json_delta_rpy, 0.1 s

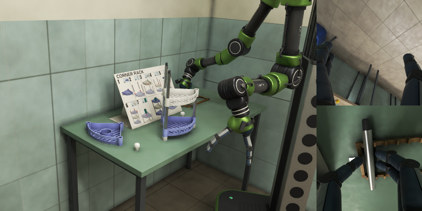R 515 -396 28, 0 0 -100, -50 -87 0, 23, tips 0 -20 146, 12 20 147, -12 20 147. L 245 489 148, 22 24 -94, -97 -8 -25, 126, tips 0 75 145, 12 -74 147, -12 -74 147. Base. Camera 314 1475 660, 18 -92 -34, -98 -21 5

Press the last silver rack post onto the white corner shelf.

{"right": {"position": {"x": -0.1, "y": 0.6, "z": 0.2}}}
